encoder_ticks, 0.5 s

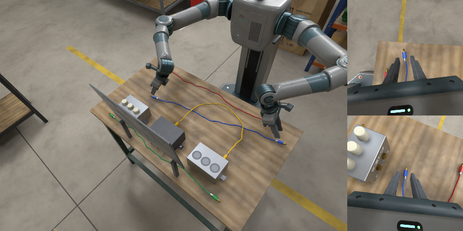R joints 95 21 -96 71 -106 104 124, 754 -243 91, 10 -44 -89, -97 -23 0, 34. L joints 106 52 -109 98 -96 104 146, 594 457 92, -10 43 -90, 98 22 0, 34. Torso joints 647. Base. Camera 1267 512 1041, -37 -46 -81, -66 74 -11
3128,2291,961,2859,837,3227,3461,34,3251,2636,803,3166,961,3226,3714,34,647,0,0,2048

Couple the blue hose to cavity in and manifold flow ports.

3078,2305,944,2868,806,3181,3477,34,3192,2659,787,3170,913,3171,3721,34,647,0,0,2048
